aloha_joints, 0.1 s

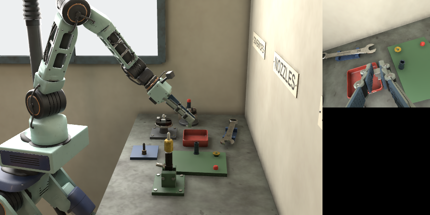R joints 21 22 68 133 76 -42 118, 494 241 127, 73 10 -68, 15 -99 1, 17. Torso joints 272. Base. Camera 820 -1170 640, -28 91 -31, 96 29 -1
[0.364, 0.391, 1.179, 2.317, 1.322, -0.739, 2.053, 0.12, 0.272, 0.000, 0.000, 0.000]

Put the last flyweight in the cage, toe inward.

[0.242, 0.404, 1.208, 2.317, 1.388, -0.829, 2.078, 0.00, 0.271, 0.000, 0.000, 0.000]
